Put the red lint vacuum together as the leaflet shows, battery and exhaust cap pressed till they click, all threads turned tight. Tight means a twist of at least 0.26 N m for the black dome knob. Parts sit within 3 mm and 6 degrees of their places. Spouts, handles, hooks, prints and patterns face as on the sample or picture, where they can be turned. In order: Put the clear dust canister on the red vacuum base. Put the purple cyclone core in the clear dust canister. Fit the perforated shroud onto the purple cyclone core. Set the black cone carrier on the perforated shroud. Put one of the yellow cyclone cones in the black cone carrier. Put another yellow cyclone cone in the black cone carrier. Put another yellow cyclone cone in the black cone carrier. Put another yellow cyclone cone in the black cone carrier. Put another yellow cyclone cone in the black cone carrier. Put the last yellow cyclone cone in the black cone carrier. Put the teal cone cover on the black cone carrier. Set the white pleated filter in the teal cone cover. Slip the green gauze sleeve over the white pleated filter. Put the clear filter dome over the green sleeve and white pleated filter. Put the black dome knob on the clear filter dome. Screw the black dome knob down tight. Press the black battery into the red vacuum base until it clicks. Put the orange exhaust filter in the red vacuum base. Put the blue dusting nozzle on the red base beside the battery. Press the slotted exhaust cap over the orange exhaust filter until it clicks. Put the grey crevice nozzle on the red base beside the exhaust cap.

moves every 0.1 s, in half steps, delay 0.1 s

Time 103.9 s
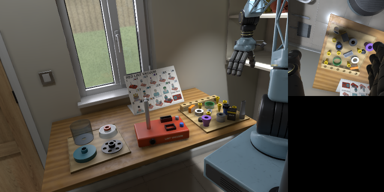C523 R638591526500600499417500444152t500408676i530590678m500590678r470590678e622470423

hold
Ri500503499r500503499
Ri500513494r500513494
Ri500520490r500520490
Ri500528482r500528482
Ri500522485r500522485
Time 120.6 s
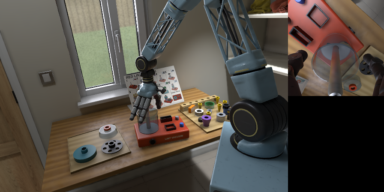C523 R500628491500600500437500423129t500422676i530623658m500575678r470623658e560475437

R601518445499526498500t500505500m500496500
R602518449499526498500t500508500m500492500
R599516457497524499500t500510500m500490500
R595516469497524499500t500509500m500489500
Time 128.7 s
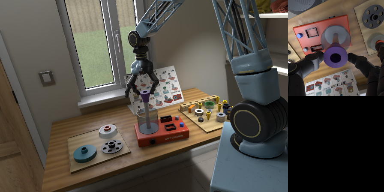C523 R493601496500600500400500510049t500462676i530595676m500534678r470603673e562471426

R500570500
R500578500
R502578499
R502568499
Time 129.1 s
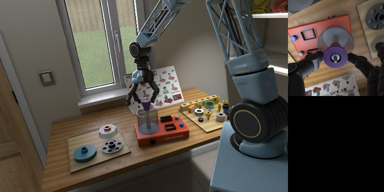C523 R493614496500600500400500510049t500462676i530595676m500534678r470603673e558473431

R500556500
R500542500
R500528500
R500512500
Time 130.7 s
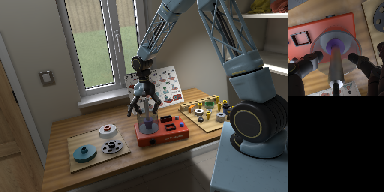C523 R493628496500600500400500510059t500457676i530601673m500540678r470606672e553478439

Ri500517488r500510493
Ri500511491r500511492
Ri500508493r500508493
Ri500505496
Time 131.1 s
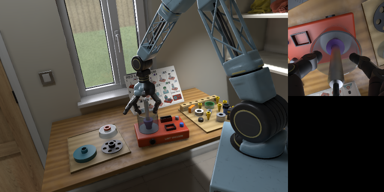C523 R493628496500600500400500510062t500456676i530621660m500541678r470619662e553478439

Rr500504496
Rr500502498
R500488500t500497500m500503500
R500470500t500496500m500504500
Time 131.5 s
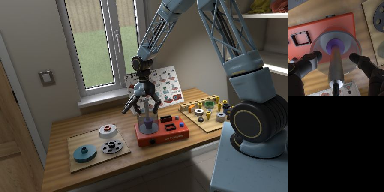C523 R493628496500600500400500510062t500456676i530625657m500542678r470624657e553478439

R500442500
R500418500
R503402501
R505400502500502500500
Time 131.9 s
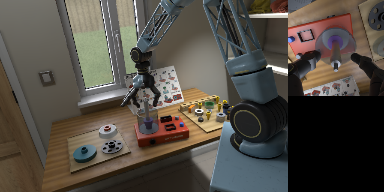C523 R493612496500600500400500510069t500453676i530624657m500545678r470624657e559473430

R515412509500504500500
R528438516499508498500
R545470529499514498500
R562502539497520499500
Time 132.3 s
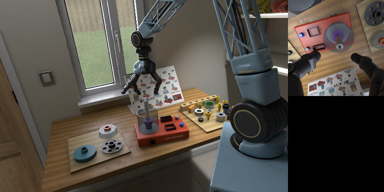C523 R497599498500600500401500514069t500453676i530624657m500545678r470624657e563470424

R574524547498524501500
R585540553500526500500
R587546553502526499500
R589550552502528499500
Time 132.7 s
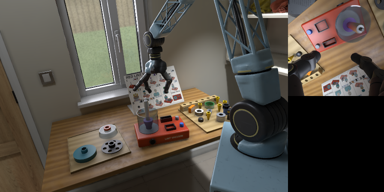C523 R513604508500600500405500531069t500453676i530624657m500545678r470624657e566470427

R590548549500528500500
R591548547500528500500
R593548541502528499500
R593546535502526499500
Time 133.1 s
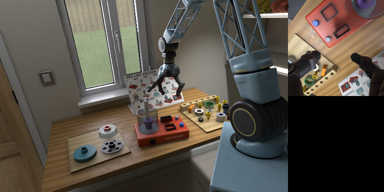C523 R532615518499600500413500549069t500453676i530624657m500545678r470624657e568472434

R592546529500526500500
R595548525499528498500
R596548518501528497500e525512533
R598548511502528499500e528512530
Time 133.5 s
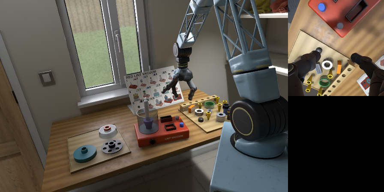C523 R552625524500600499425500566069t500453676i530624657m500545678r470624657e571475442

R600546506502526499500
R600548500500526500500
R600548495500528500500
R603546492502528499500
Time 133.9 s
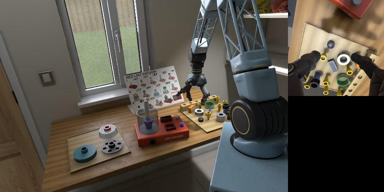C523 R572635525499600500439500579069t500453676i530624657m500545678r470624657e577478448

R602548490501528497500
R601548488499526498500
R599546489500526500500
R593542489500524500500
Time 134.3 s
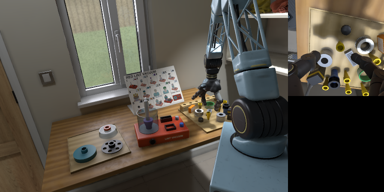C523 R593645522500600500456500590069t500453676i530624657m500545678r470624657e584481454

R574536491502520499500
R548530495501514497500
R527520497
R510508498500502500500
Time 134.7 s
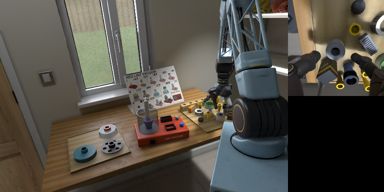C523 R607652521500600500468500595069t500453676i530624657m500545678r470624657e591485460

hold
hold
hold
hold
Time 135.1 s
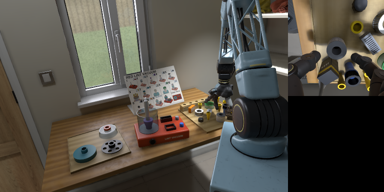C523 R608653521500600500468500595069t500453676i530624657m500545678r470624657e592485461

R498516501
R496530500t500502500m500498500
R497538499t500505500m500495500
R499532498t500509500m500491500
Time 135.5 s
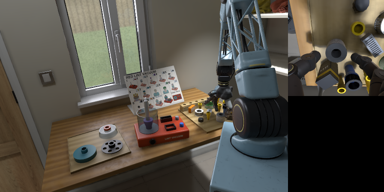C523 R607657521500600500468500595068t500453676i530624657m500545678r470624657e592487463

R500518500t500511500m500489500
Rt500502499m500497499
R500500500t500505499i500498501m500492498r500497503
Rt500507498i500494505m500488497r500493506
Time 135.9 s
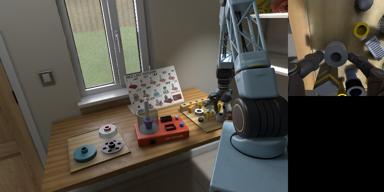C523 R607660521500600500468500595052t500460676i530624657m500537678r470624657e592490466

Rt500509499i500493506m500487498
Ri500492506m500489498r500492506
R500496500t500509499i500492506r500492506
R500478500i500492506r500492506
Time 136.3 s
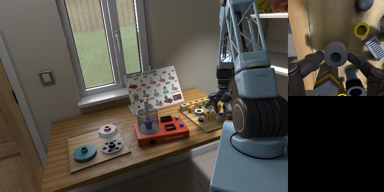C523 R607660521500600500468500595049t500462676i530616664m500534678r470616664e592490466

R497456499i500492505r500492505
R492432497i500492505r500492505
R483418496i500492505m500488497r500492505
R465416493i500492505r500492505
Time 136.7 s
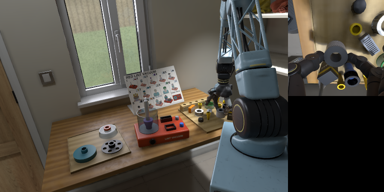C523 R606647520500600501468499595048t500462676i530606671m500534678r470605671e590482456

R447422487499498498500i500492504r500492504
R424434484
R410444481498496501500
R400452479i500497501r500496501
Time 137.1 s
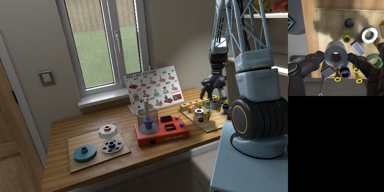C523 R594634518500600501467499594048t500462676i530598675m500534678r470598675e584476446

R398454478
R395456477500498500500
R395456477500496500500
R396456479
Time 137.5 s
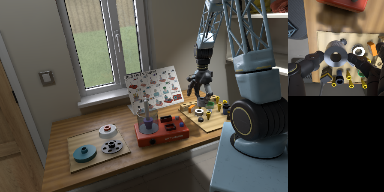C523 R570624513501600501465500594048t500462676i530596676m500534678r470594676e576471432

R395454477498496501500
R395454477
R396454479
R398456478499498503500
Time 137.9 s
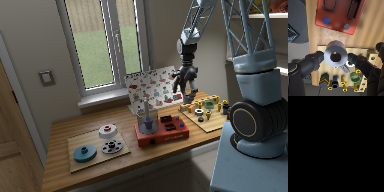C523 R550615509501600500463500593048t500462676i530596676m500534678r470594676e572469426

R398456478499496503500
R395454477
R395454477500496500500
R395456477
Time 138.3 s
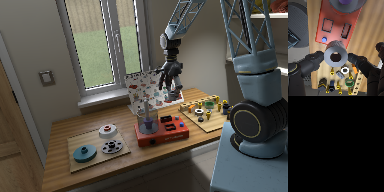C523 R529606504500600500462500592048t500462676i530596676m500534678r470594676e569468420

R398456478498496501500
R403458480
R412464482
R438478487501498502500
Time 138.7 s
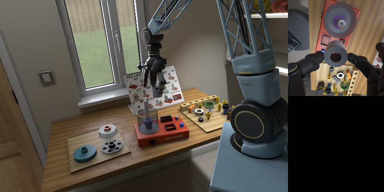C523 R508597500501600500460500591048t500462676i530596676m500534678r470594676e565468418

R461492490
R483498496
hold
hold
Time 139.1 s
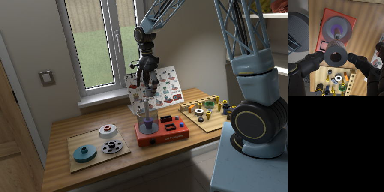C523 R500595498501600500459500591048t500462676i530596676m500534678r470594676e562468418

hold
R483500496
R468502490
R462508488
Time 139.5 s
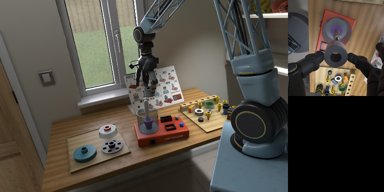C523 R498595497500600500459500591048t500462676i530596676m500534678r470594676e562468418

R472514490
R485520495
R495524498
R500524500
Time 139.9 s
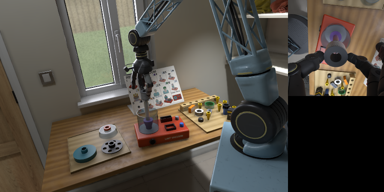C523 R493598496500600500459500591048t500462676i530596676m500534678r470594676e559469420

R500524500
R500526500e496504517
R502532499
R503546501
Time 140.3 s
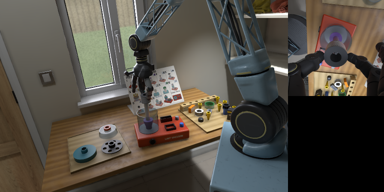C523 R493604496500600500459500591048t500462676i530596676m500534678r470594676e557470422

R500562500
R500574500
R500574500
R500566500
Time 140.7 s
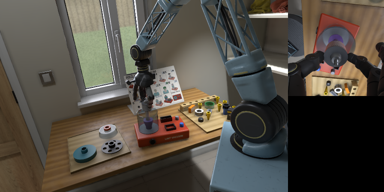C523 R494617496500600500459500591048t500462676i530596676m500534678r470594676e553473428

R500554500
R500538500
R502524499
R500512500
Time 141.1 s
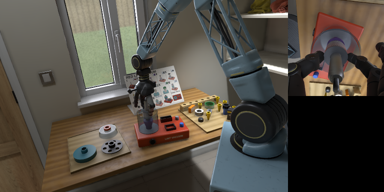C523 R493628496500600500459500591048t500462676i530596676m500534678r470594676e548477434

hold
hold
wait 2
R500502500t500506499m500491498
R500504500t500502500m500497500
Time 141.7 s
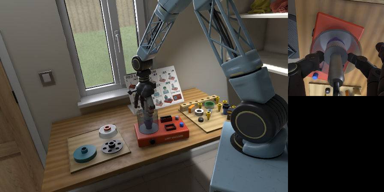C523 R493628496500600500459500591048t500462676i530596676m500534678r470594676e548477434

R500504500t500499500m500501500
hold
Rt500499500
Rt500499500m500501500
Rt500497500i500502499m500503500r500502499
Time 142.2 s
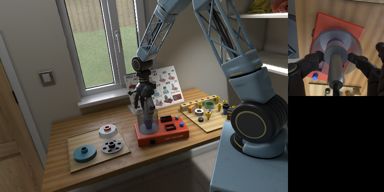C523 R493629496500600500459500591052t500461676i530596676m500536678r470594676e547477434

Rt500495500m500505500
Rt500497500i500505498m500504500r500505498
Ri500515492m500502500r500517491
Ri500519489r500520489
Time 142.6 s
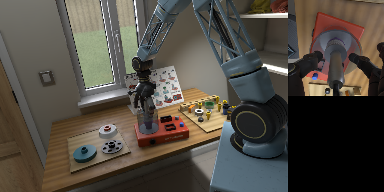C523 R493629496500600500459500591059t500457676i530599674m500540678r470597675e547477434

Ri500516490r500517490
hold
hold
R497484499498502501500t500501500i500508493m500499500r500509493
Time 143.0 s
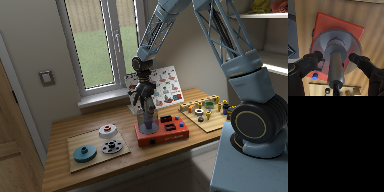C523 R493629496500600500459500591059t500457676i530617664m500540678r470617664e547477434

R491468495498504501500t500504499i500506495m500494499r500506495
R476462488500514500500t500507499i500499501m500490498r500499501
R456468482500524500500t500509499i500492506m500487498r500492506
R439474478499532498500t500501500i500503497m500501500r500503497
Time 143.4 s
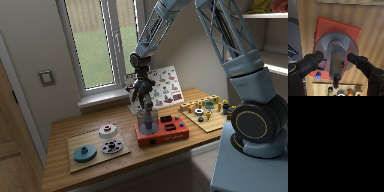C523 R490623494500600500465500594049t500461675i530621661m500533677r470620661e548476432

R434476476500536500500t500498501m500506502
R433480474500538500500i500508493
R433490474500536500500m500504501
R434504476498536501500
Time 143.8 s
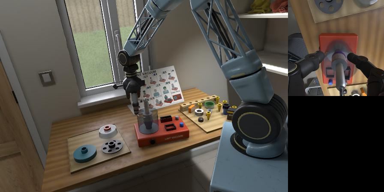C523 R476618489500600500491500600052t500461676i530624657m500537678r470624657e543476427

R434518478498536501500t500499500
R436534477500534500500
R435548475501534502500
R438564476501534502500
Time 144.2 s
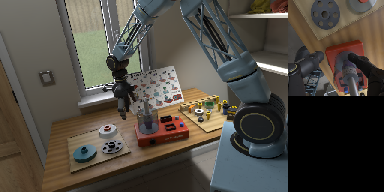C523 R461625484501600500520500598053t500461676i530625657m500537678r470624657e530482427

R441576477501534502500
R439586478500534500500
R439588478500532500500
R443584478501530502500
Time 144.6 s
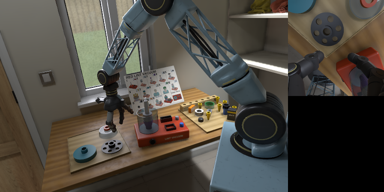C523 R448642479501600499543500590053t500460676i530625657m500537678r470624657e514493428

R451574481501528502500e443550504
R466556486501520502500
R479540491501512502500
R492520497
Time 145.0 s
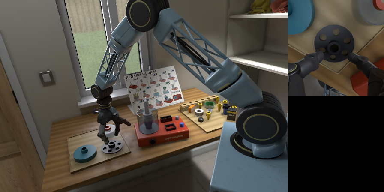C523 R441654476501600499556500583053t500460676i530625657m500537678r470624657e505501428

R497506499
hold
hold
R497514499500504500500
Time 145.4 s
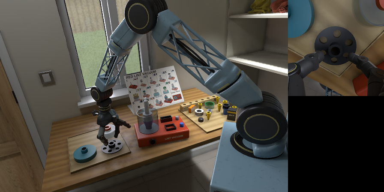C523 R440656476500600500557500582053t500460676i530625657m500537678r470624657e504502428

R497530499500510500500t500502500m500498500
R497540499t500506500m500494500
R498534501t500509500m500491500
R500520500t500511500m500489500
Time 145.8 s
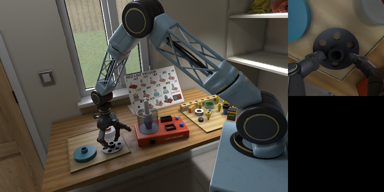C523 R439662476500600500560500580048t500463676i530625657m500534678r470624657e501505429

R500508500t500502499m500497499
Rt500505499i500497503m500492498r500497503
Rt500508497i500493506m500488496r500493506
Rt500510498i500493506m500485496
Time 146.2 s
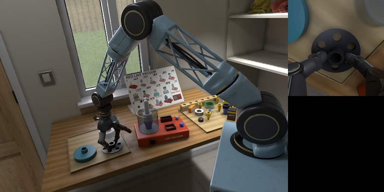C523 R439664476500600500560500580035t500469676i530624658m500528678r470624658e500507429

Ri500492506m500487496r500492506
R500496500t500510497i500492506m500487496r500492506
R500478500i500492506r500492506
R502454499i500492505m500486496r500492505
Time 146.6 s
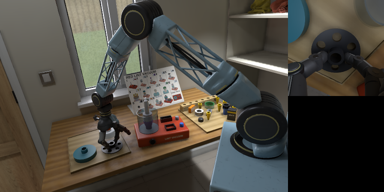C523 R439662476500600500560500580032t500470675i530613666m500526677r470613666e500506429

R504424500t500509498i500492505r500492505
R510406502500502500500i500492505r500492505
R518392506i500492505r500492505
R527390508500504500500i500492505r500492505
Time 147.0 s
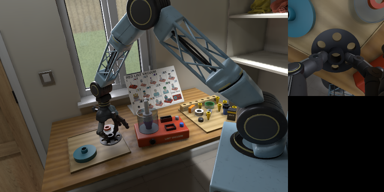C523 R441644476499600500561500579032t500470676i530603672m500527677r470603672e509496424

R536390509499504498500
R543392510499506498500
R547392513499506498500
R548394512499506498500
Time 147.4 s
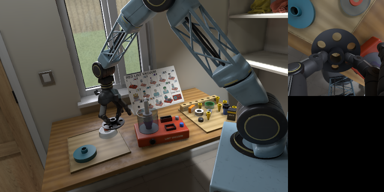C523 R450621478499600500564500577032t500470676i530598676m500527677r470598676e523484418

R550394512499508498500
R551398513499508498500
R558408515500508500500
R569422519499508498500
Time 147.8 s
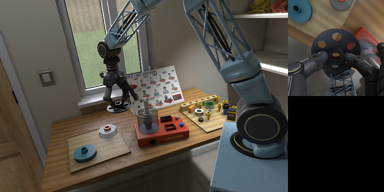C523 R459602480500600500568500574032t500470676i530598676m500527677r470598676e533477414

R585446521499512498500
R594470523499514498500
R594492523499512498500
R585504521499510498500
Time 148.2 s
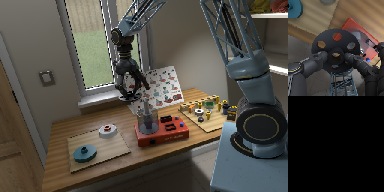C523 R477593485499600500574500568032t500470676i530598676m500527677r470598676e547471411

R556520514499508498500
R524526505
R504520500
R500508500
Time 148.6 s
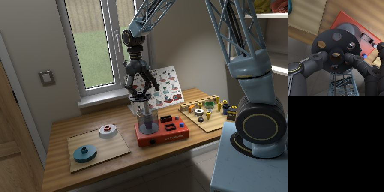C523 R486597487500600499577500564032t500470676i530598676m500527677r470598676e551469411

hold
hold
R511502515
R526504530
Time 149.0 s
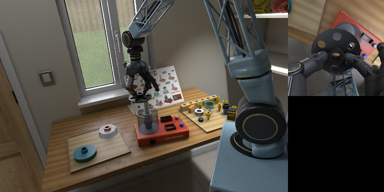C523 R487597488500600500577500564032t500470676i530598676m500527677r470598676e551469411

R535506542
R531510539500498500500
R521518524
R508524510
